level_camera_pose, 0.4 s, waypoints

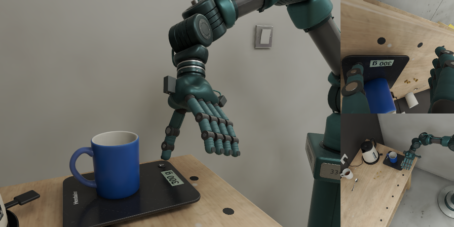R 40 181 453, -2 87 -49, 66 -35 -66, 126, tips 0 -76 145, 35 74 147, 12 74 147, -12 74 147, -35 74 147. Camera 254, 0 24 97, 100 0 0
R510545363498587451566465434126t500500500i500500500m500500500r500500500l500500500

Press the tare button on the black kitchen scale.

R518528368498588452567465434126
